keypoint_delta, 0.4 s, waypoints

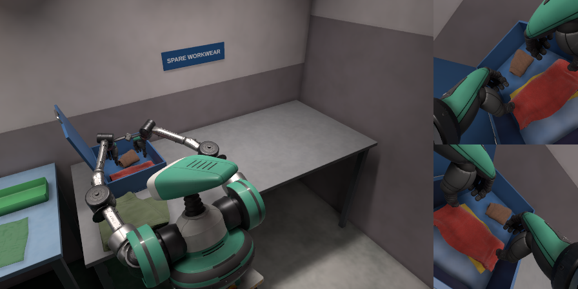R -444 862 1261, -1 100 0, -68 0 74, 52, tips 15 13 124, 21 80 125, 4 81 125, -12 81 122, -28 83 109. L -564 862 1201, 0 100 -2, 38 -2 -92, 41, tips 15 -19 124, 21 -75 125, 4 -75 125, -12 -76 122, -27 -78 109. Base. Camera 1003, -2 55 84, 100 4 0

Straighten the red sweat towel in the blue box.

R489548500504501496498501503t500500500i500500500m500500500r500499500l500499500 L500496500501501495498501503t500501500i500500500m500501500r500500500l500500500 B500500500
